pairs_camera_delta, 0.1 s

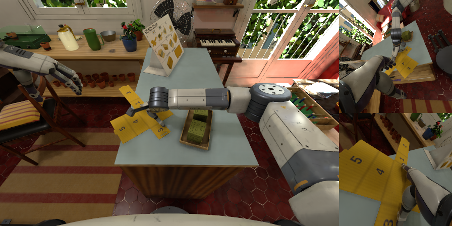R -91 34 631, 3 71 71, -47 -61 63, 96, tips -19 -24 108, 27 145 95, 1 153 102, -17 145 97, -39 125 83. L -332 -57 382, 0 66 75, -94 26 -23, 88, tips 15 5 125, 21 -99 125, 4 -99 125, -12 -99 122, -28 -98 106. Base. Head 0 49. Camera 1343, 0 -66 -75

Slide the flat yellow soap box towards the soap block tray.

R: position x=+4 y=-6 z=-7 rotation rx=-1.3 ry=+0.7 rz=-0.2 thumb thumb_x=+0 thumb_y=+0 thumb_z=+0 index index_x=+1 index_y=+1 index_z=-1 middle middle_x=-5 middle_y=-10 middle_z=+9 ring ring_x=+0 ring_y=+0 ring_z=+0 little little_x=+0 little_y=+0 little_z=-1 | L: position x=+0 y=+0 z=+1 rotation rx=-0.1 ry=+0.0 rz=+0.0 thumb thumb_x=+0 thumb_y=+0 thumb_z=-1 index index_x=+0 index_y=+1 index_z=+0 middle middle_x=+0 middle_y=+0 middle_z=+0 ring ring_x=+0 ring_y=+0 ring_z=+0 little little_x=+0 little_y=-1 little_z=+0 | base forward=+0 left=+0 turn_left=+0.0
